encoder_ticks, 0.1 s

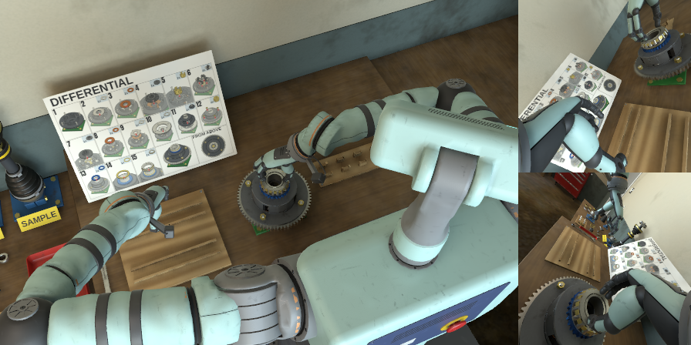R joints 65 33 -72 112 67 -70 54, 383 51 166, 0 0 -100, 50 86 0, 38, tips 13 16 104, 18 66 105, 4 67 105. L joints 44 97 -67 125 73 -31 33, 389 324 172, 0 0 -100, -86 50 0, 44, tips 12 -1 100, 13 -78 101, 5 -37 62. Torso joints 327. Base. Camera -173 298 1180, 49 -18 -85, -37 -93 -1
2789,2426,1231,3326,2812,1256,2663,38,13,16,104,18,66,105,4,67,105,2548,3147,1288,3468,2881,1694,2419,44,12,-1,100,13,-78,101,5,-37,62,327,0,0,2048

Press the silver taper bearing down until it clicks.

2788,2427,1231,3327,2812,1255,2663,46,13,10,104,18,69,105,4,69,106,2548,3147,1288,3468,2881,1694,2419,44,12,-1,100,13,-78,101,5,-37,62,327,0,0,2048
